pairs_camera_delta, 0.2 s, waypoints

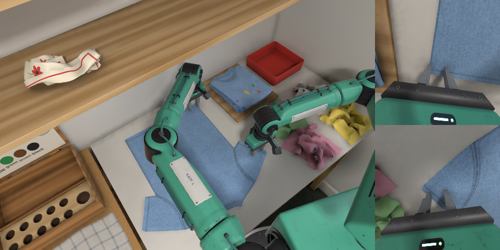R 277 102 1038, 6 58 81, -85 46 -26, 31. L 28 -86 1194, 6 58 81, -84 46 -27, 31. Base. Camera 938, -7 -58 -81

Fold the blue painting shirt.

R: position x=+0 y=+1 z=+3 rotation rx=+0.0 ry=+0.0 rz=+0.0 | L: position x=+0 y=+2 z=+3 grip=+1 | base forward=+0 left=+0 turn_left=+0.0
